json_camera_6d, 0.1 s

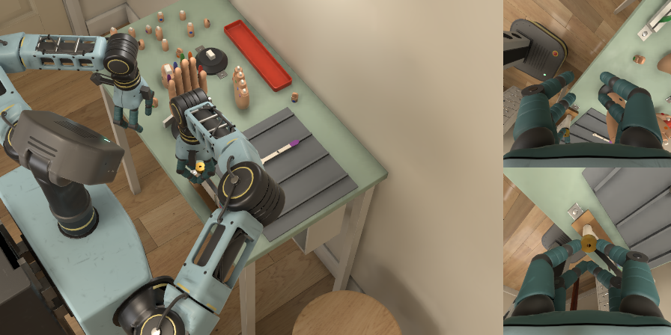R -123 12 1603, 0 61 79, 100 6 -5, 16, tips 19 -14 130, 19 19 130, -19 5 130, -19 -5 130. L -272 -119 1648, 1 54 84, 32 -80 51, 35, tips 19 25 131, 19 -26 131, -19 -26 131, -19 26 131. Base. Camera 2227, -1 -53 -85
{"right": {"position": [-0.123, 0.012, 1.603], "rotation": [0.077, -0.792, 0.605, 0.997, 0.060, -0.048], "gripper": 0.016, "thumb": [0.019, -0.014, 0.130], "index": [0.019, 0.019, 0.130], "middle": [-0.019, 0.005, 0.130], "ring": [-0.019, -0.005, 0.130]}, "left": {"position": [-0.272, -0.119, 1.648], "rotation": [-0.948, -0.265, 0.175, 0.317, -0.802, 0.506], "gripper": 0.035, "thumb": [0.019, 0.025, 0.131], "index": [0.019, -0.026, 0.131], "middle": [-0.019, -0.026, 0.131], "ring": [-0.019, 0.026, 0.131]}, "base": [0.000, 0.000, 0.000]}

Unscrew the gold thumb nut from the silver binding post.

{"right": {"position": [-0.120, 0.012, 1.602], "rotation": [-0.053, -0.792, 0.608, 0.998, -0.051, 0.021], "gripper": 0.002, "thumb": [0.019, 0.014, 0.114], "index": [0.019, -0.025, 0.099], "middle": [-0.019, -0.035, 0.094], "ring": [-0.019, 0.035, 0.094]}, "left": {"position": [-0.272, -0.119, 1.648], "rotation": [-0.948, -0.265, 0.175, 0.317, -0.802, 0.506], "gripper": 0.035, "thumb": [0.019, 0.026, 0.131], "index": [0.019, -0.026, 0.131], "middle": [-0.019, -0.026, 0.131], "ring": [-0.019, 0.026, 0.131]}, "base": [0.000, 0.000, 0.000]}
